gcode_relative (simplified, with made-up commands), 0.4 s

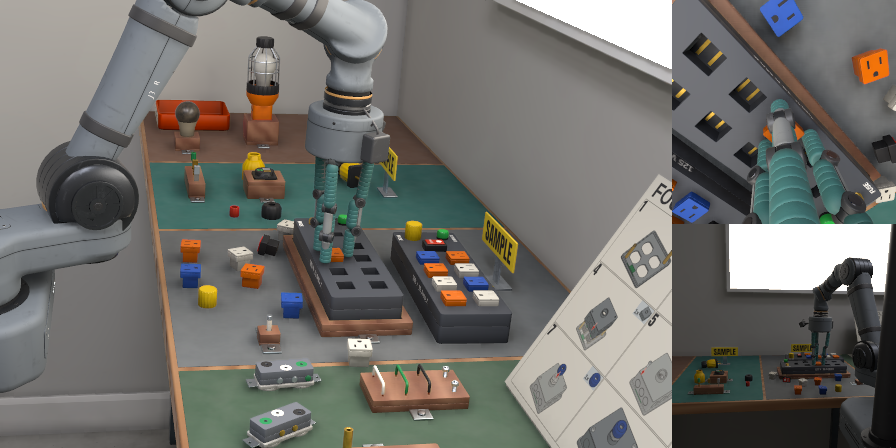R 531 152 888, -3 2 -100, -100 -3 3, 33. Base. Camera 229 -1182 1425, 21 91 -34, 98 -20 7

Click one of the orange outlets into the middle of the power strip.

G91 G1 X-0.1 Y-0.8 Z0.0 A0.0 B0.2 C0.0 S42.8
